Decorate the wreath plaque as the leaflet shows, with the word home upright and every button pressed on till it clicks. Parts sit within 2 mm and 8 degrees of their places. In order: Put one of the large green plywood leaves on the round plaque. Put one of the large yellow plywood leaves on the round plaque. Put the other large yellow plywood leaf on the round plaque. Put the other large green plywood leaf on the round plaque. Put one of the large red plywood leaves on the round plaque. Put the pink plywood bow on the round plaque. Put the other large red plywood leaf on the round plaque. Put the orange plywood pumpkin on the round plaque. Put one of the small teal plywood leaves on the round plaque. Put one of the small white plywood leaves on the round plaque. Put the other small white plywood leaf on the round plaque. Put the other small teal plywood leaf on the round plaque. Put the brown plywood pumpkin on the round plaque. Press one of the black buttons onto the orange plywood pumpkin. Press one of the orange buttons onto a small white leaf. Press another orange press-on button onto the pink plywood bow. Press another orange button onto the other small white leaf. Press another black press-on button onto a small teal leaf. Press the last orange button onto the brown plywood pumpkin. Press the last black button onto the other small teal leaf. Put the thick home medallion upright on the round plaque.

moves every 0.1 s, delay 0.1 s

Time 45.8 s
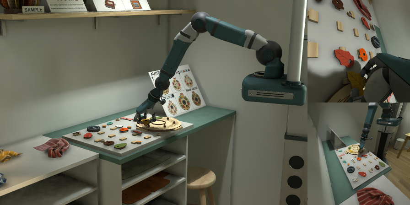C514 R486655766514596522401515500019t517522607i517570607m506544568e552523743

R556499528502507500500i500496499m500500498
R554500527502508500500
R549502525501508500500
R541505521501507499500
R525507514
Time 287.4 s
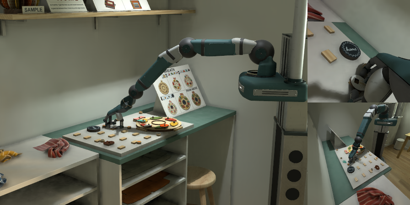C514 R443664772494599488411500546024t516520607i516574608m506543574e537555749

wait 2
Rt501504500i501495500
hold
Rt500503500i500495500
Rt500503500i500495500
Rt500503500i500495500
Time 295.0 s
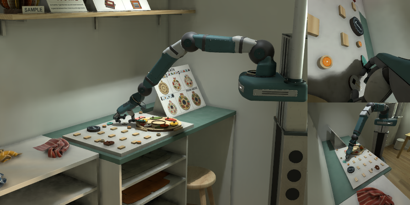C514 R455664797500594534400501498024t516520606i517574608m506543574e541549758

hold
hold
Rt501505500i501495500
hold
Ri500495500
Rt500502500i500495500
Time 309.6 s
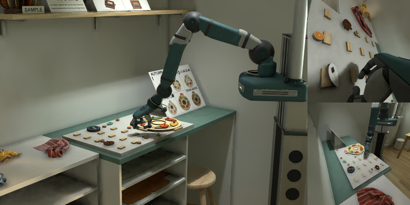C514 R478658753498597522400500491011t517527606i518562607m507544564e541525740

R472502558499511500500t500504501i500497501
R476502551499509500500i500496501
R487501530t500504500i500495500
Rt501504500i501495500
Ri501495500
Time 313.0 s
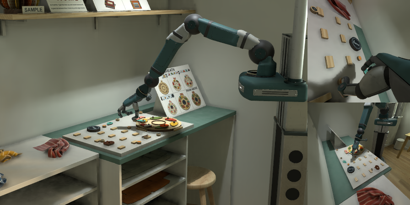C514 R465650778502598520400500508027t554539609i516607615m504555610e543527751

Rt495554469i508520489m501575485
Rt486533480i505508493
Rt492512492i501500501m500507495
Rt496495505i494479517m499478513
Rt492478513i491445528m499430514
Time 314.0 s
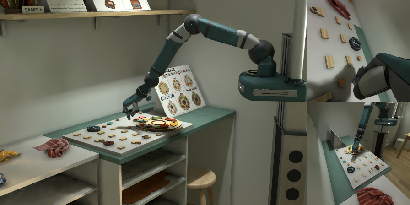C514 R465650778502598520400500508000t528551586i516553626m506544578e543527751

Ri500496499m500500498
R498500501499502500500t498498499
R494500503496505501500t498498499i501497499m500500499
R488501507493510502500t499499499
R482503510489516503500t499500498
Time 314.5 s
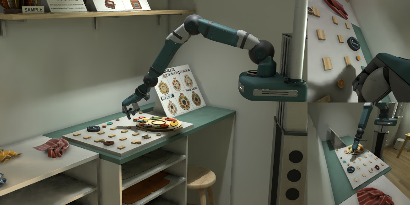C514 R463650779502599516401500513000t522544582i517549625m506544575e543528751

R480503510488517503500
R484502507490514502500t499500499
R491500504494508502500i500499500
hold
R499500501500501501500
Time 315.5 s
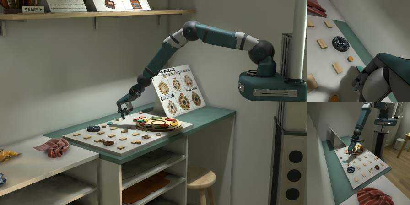C514 R456651782501600500406501535000t521544580i518548624m506544574e542535753

R514504499494501486500
R519504498492501481500
R518502497493501482500
R513500498495500487500
hold
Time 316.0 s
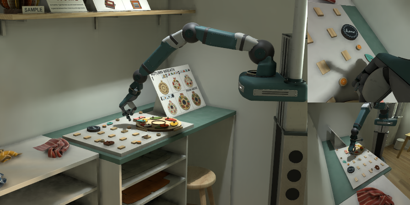C514 R464652780527596490411529535000t521544580i518548624m506544574e541537754

R502500500499500498500
hold
hold
R502492500499500498500
R503482500498500495500
R505468501497500491500
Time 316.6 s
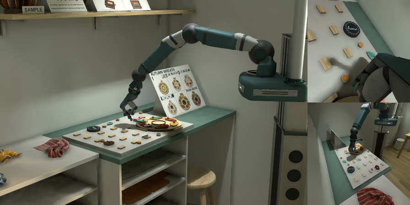C514 R466651780531594488412533534000t521544580i518548624m506544574e541538755

R506458501495500489500
R506461501496500490500
R504472500497500493500
R502487500498500496500
hold
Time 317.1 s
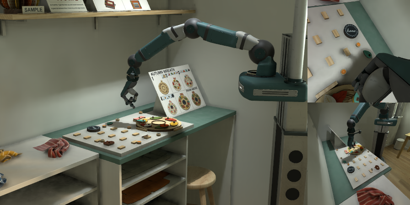C514 R469635780544588483418547532000t521544580i518548624m506544574e543532755

hold
hold
R501492499500499500500
R502482498
R504466497501500501500
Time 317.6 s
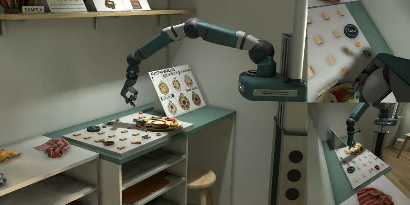C514 R469632780546587482419549531000t521544580i518548624m506544574e543532755

R506454497501500502500
R507445496501499502500
R507443495501499502500
R506443495501500502500
R506447496
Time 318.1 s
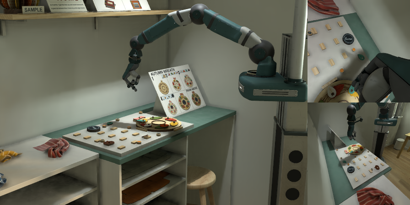C514 R472612779543589484417546531000t521544580i518548624m506544574e551513751

R505460497500500501500
R503475498
R501488499500499500500
hold
hold
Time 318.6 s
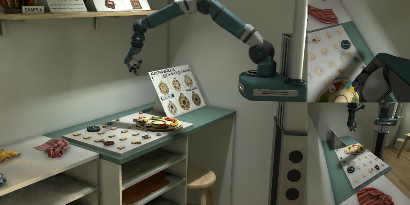C514 R474591777541590485416544531000t521544580i518548624m506544574e557503749

hold
Rt500500502i499503501
Rt499498518i498517504
Rt497481538i497538504
Rt496458540i499543501
Rt496448523i500540495
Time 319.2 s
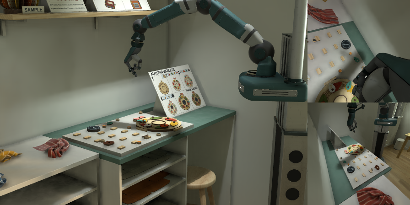C514 R474591777541590485416544531000t520544592i516558627m506544574e557504749

Rt498464506
Rt499482498
Rt499493498
hold
R501502499t500510501i500492501
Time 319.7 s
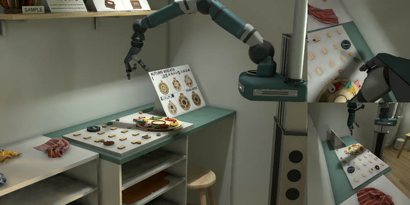C514 R474591777541590485416544531068t515490624i515602625m506544574e557504749

R502507495500501502500t500516500i500488500
R503515490501502505500t500514498
R505527482502503508500t500510492i500496497
R508537475502504511500t501512485i500492487
R509543471502505513500t501510486i501489483
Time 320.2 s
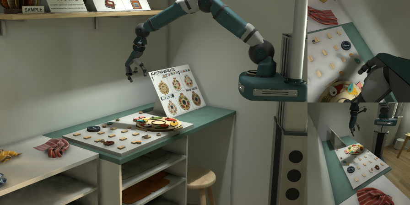C514 R475597773535593486414538534045t515506621i515589625m506544574e559501747

R509545470501505514500t500508490i501491485
R509545469500505514500t500505496i500498493
R508545469500504514500i500497498
R508545469499503514500t500504499i500499499
R508546470499503514500t500500499i500499500
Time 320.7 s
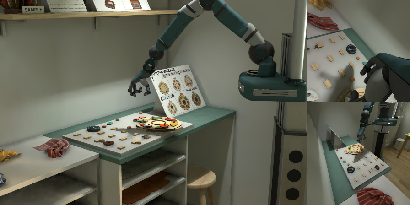C514 R479620758511598485410516541027t516519607i516577607m506544574e558499741

R509546470498503514500t500502499i500497499m500500499
R508545470497503514500t500506498i501492498m500500497
R508544470497502514500t500499501i500499501m500500499
R507539474497502513500m500500501
R505529481497501510500t500496501
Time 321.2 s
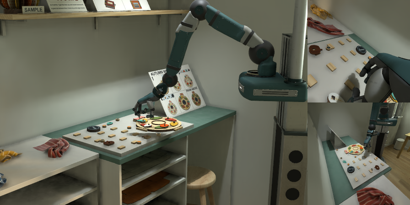C514 R483644742486597480411496545019t516523605i517571606m506544572e547512737

R503518488498501506500
R501508494499500503500
hold
hold
R500503500500499495500
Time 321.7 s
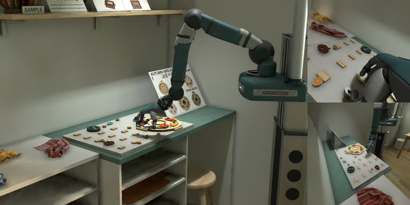C514 R484653737476595478412489547024t516519606i516574608m506544574e542521735

R499508500500498489500
R498514500500496480500
R498519500500494474500
R498519500499495477500
R499517500499497485500
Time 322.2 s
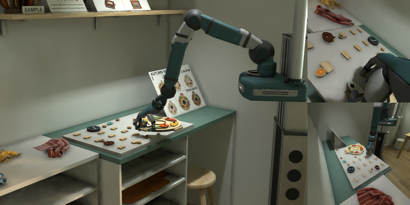C514 R484658736502597478410511542025t516519606i516574608m506544574e542522735

R500513500500498493500
R500507501
hold
R500500501500500500500
R500500500
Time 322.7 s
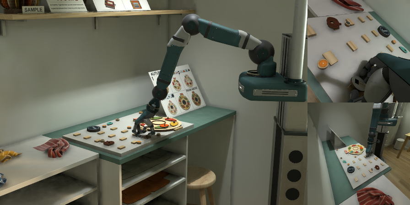C514 R485664736516596478411524539025t516519606i516574608m506544574e540527735

hold
Rt501504500i501495500
hold
Ri500495500
Rt500503500i500495500
Rt500503500i501495500
Rt500503500i500497500
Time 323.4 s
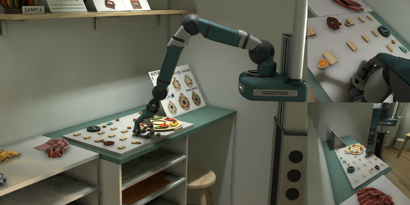C514 R485664737516596478411524539017t517524606i517568608m506544574e540527735

Rt500500499i501498498
Rt500501499i501496498m500500497
hold
R500498500t500503499i500495498m500500497
R500496500m500500497
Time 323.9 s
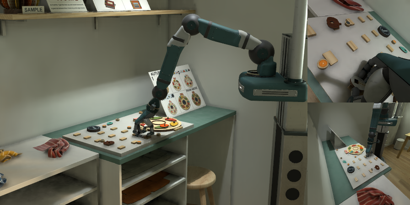C514 R485664737516596478411524539016t517524606i518567608m506544572e540527735

R500492500m500500497
R500489500m500500497
R501487500
R500488500m500500497
R500493500
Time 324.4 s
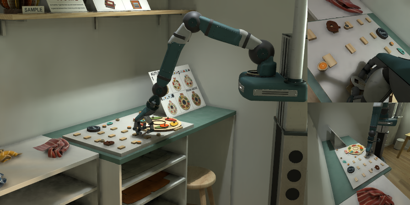C514 R485660737516596478411524539015t518525606i517567608m506544567e541523735

hold
hold
hold
R498500505500501500500
R495500511500502501500
R491500521501503502500
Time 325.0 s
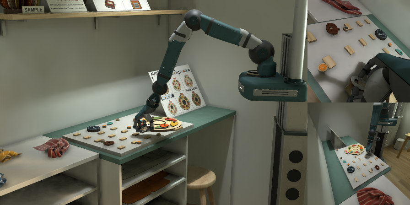C514 R484658737516596478411524539015t518525606i517567608m506544565e542522735

R487501528501504503500
R486502533501505504500
R485502535501505504500
R484501536502505504500
R484501537502505504500
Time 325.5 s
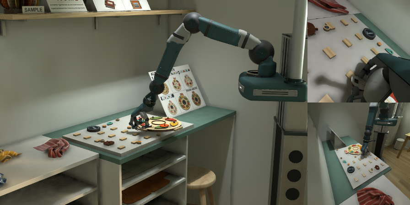C514 R477658751510597478413519546015t518525606i517567608m506544565e542526742

R485501537502505505500
R485501536502505504500
R484501536502504504500
R485501536502504504500
R485501536502504504500
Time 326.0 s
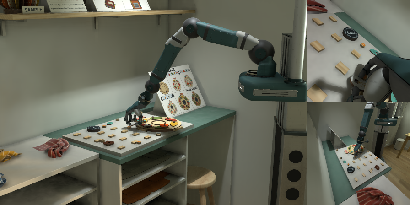C514 R468659769501598480417512554015t518525606i517567608m506544565e542532751

R485501537503504504500
R484501537503503504500
R485502536503503504500
R487503532502503504500
R488504528502503503500
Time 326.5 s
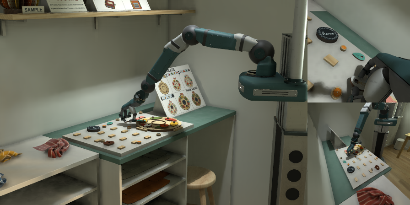C514 R459660788494599485420504559015t518525606i517567608m506544565e542542758

R492507519502502503500
R496509511
R499510505
R500509502
R500507500
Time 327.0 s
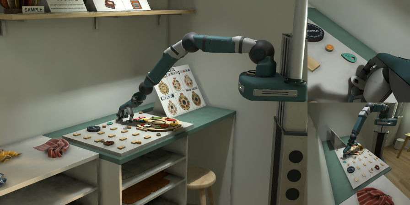C514 R455664796490599487421500562015t518525606i517567608m506544565e542550761

R500504500
R500503499502496498500t498501500i501494498m500501499
R500503499505491496500
R499503499508487494500
R499502499509485494500
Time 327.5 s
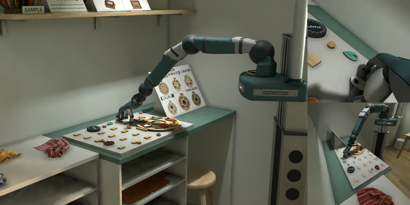C514 R455665797492599490418499557016t517525607i517567608m506545564e542552761

R499502498510483494500
R499502497512482494500
R499501497513480494500
R499501498514480495500
R500501498514480496500
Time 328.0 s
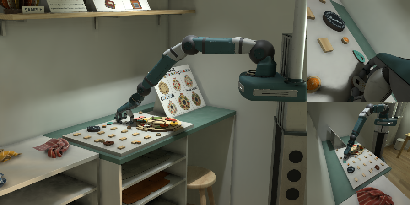C514 R455665797502600509405499530016t517525607i517567608m506545564e541553760

R500501498515481497500
R500500498514482498500
R501500498514484499500
R501501498513486500500
R501501498512488500500
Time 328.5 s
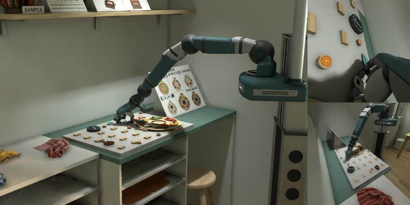C514 R455665797499594535400500498016t516525607i517567608m506545564e541551759

R501501498510490501500
R501501499508493501500
R500501500505496500500
R500501500
hold
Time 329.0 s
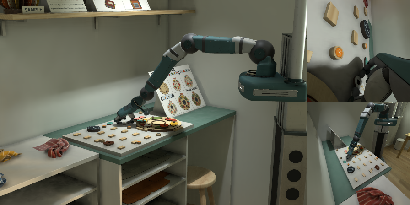C514 R455665797491587549402500482016t516525607i517567608m506545564e540551758

Rt500502498i501495498
Rt500502499i500496499
Rt500501500i500499500
Rt500499501i500501500
Rt499496501i499503500
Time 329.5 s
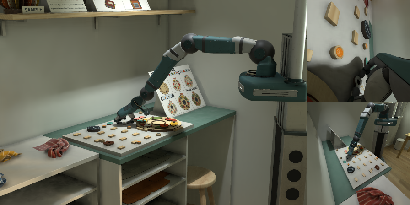C514 R455665797491586549402500481016t517525607i517567608m506545564e540550758

Rt499494501i499505500
Rt499493501i499508500m500499504
Rt500494500i499508500m500499507
Rt500496498i499506499m500499507
Rt501497498m500500505
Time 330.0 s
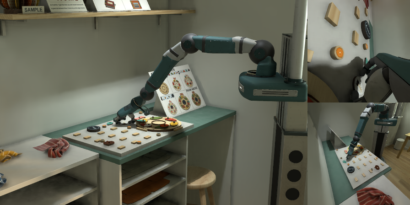C514 R455665797491587549402500481026t515518608i516574608m506544568e540551758

Rt501501499m500500504
R500500500500500500500t501505499i501495500m500500501
Rt501511498i502489498m500500497
Rt501515497i502485496
R500498501
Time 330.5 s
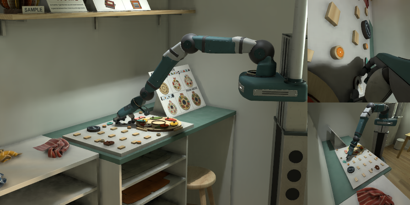C514 R455665797491587549402500481021t517522606i517572606m506544573e540551758

R500491501499502500500t500505499i500496499m500499500
R500485501496504500500t500498500i500502501m500500503
R500486502488512501500t499494501i499506502m500500504
R500493504481520501500t499493502i499507502
R499499506477525501500t499495501i499504501
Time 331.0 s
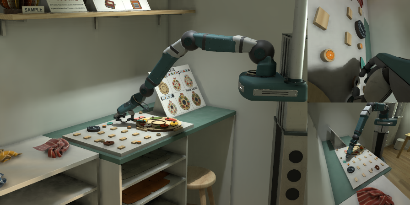C514 R455661797494590543401499489018t517524606i517571607m506543573e541547758

R499504505478526500500
R500509503485518500500t500500499
R501512501494508500500
R500511500
R500507500
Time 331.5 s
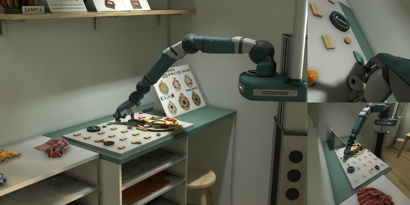C514 R455664798504599514403500524025t516519607i516575608m506543574e542552760

R500503500
hold
R500501500500500500500
hold
Rt501504500i501495500
hold
Ri501495500
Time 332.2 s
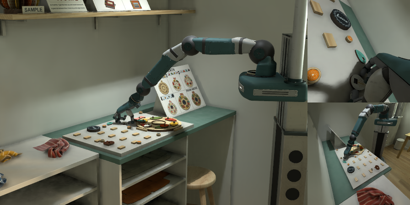C514 R455665798503599514403500524023t516520606i516574608m506543574e541553760

Ri500495500
Rt500503500i500495500
Ri500495500
Rt500499500i500499500
Rt500502499i501497499m500500497
hold
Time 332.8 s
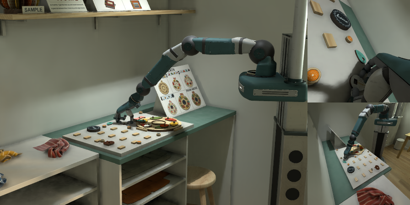C514 R455665798504599514403500524017t517523607i517568608m506543574e541553760

Rt500504499i500496499m500500497
Ri500495499m500500497
Rm500500497
Rm500500497
R500501500501499500500
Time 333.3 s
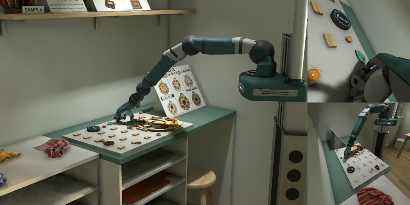C514 R455665798504599514403500524016t517524607i517568608m506543569e541553760

R500501500503496499500i501495498m500500497
R500500500506492499500
R500500499509488498500
R500500499511486498500m500501498
R500500499512486499500
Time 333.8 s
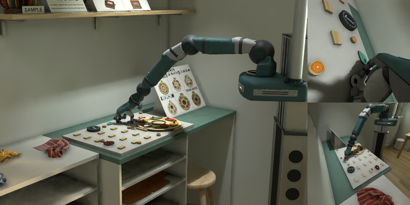C514 R455665798503597524401500511016t517525606i517568608m506543566e541553760

R500500499512486500500
R500501499512487500500
R500501499512488501500
R501501498510490501500
R501501499508492501500
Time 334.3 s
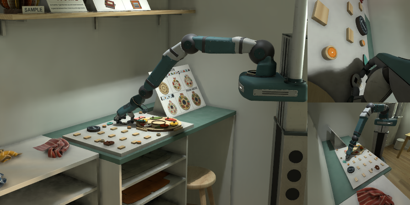C514 R455665799494589545401500487016t517525606i517567608m506544564e541551759

R500499500
R500496500
R500492500500500500500
R500488500
R500487500
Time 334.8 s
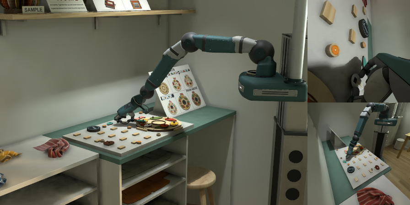C514 R455662799491587549402500482016t517525607i517567608m506544564e541549758

R500489500
R500493500
R500497500
hold
hold
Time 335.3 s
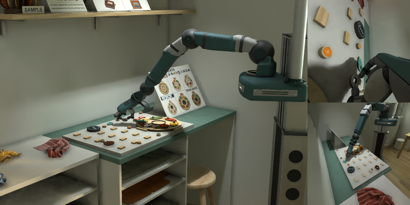C514 R455659798491587549402500482016t517525607i517567608m506544564e541545758

R502496501
R505493502
R514493506501500498500
R523495510502500497500
R529496512502500496500
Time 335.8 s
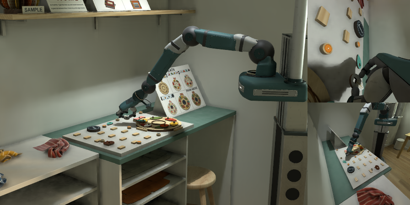C514 R459656800493586550402502482016t517525607i517567608m506544564e542542759

R531497513501501496500
R531497514501501496500
R531497514501501496500
R532497514501501495500
R532497514501501495500
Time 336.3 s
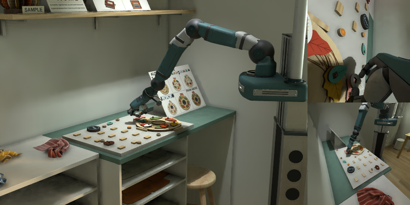C514 R475654807499585552402509484016t517525607i517567608m506544564e546533763

R531497515501501496500
R531498514501502496500
R528500513501501496500
R524504511500501496500
R514506507
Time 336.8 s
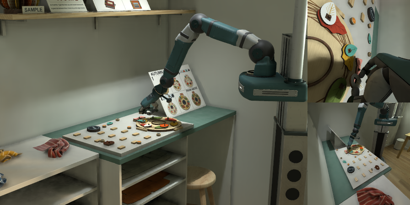C514 R489653813506584554402515486016t517525607i517567608m506544564e551527768

R506506503
R501504501
R500502501500500500500
hold
hold
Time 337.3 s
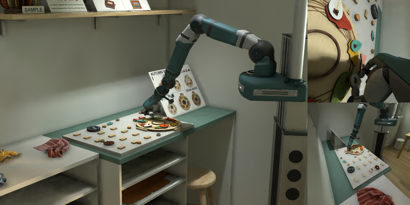C514 R492656815508584554402518487016t517525607i517567608m506544564e552528769

R502501499
R503501498501499500500
R503502498
R501503499
R501504499
